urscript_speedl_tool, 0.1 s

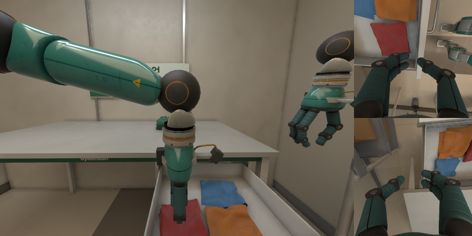R 386 113 326, 0 100 10, -100 0 1, 35, tips 0 -27 146, 12 25 147, -12 25 147. L 5 221 218, 1 100 6, 0 6 -100, 16, tips 0 17 146, 12 -16 147, -12 -16 147. Base. Head 0 9. Camera 1021, 0 15 99, 100 0 0

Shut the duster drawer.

speedl(in_tool([0.000, 0.000, 0.000, 0.00, 0.00, 0.00]), a=5) # right
rq_move(184) # right
set_thumb([0.000, 0.000, 0.000]) # right
set_index([0.000, 0.000, 0.000]) # right
set_middle([0.000, 0.000, 0.000]) # right
speedl(in_tool([0.001, 0.010, -0.005, 0.00, 0.00, 0.00]), a=5) # left
rq_move(222) # left
set_thumb([0.000, 0.000, 0.000]) # left
set_index([0.000, 0.000, 0.000]) # left
set_middle([0.000, 0.000, 0.000]) # left
set_base([0.000, 0.000, 0.00])
set_head([0.00, 0.00])
